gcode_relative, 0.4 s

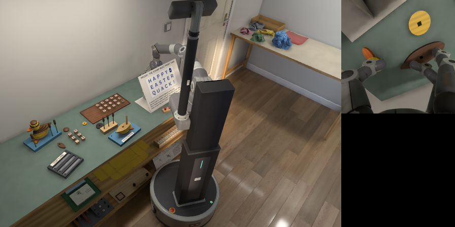R 788 113 858, -1 0 -100, 3 100 0, 54, tips 0 -40 163, 30 91 178, 0 38 165, -30 124 158. Base. Camera -1124 596 2202, 70 -24 -67, -26 -96 8

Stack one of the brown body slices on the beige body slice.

G91 G1 X0.5 Y0.6 Z-15.6 A0.0 B0.0 C0.0 S55.0
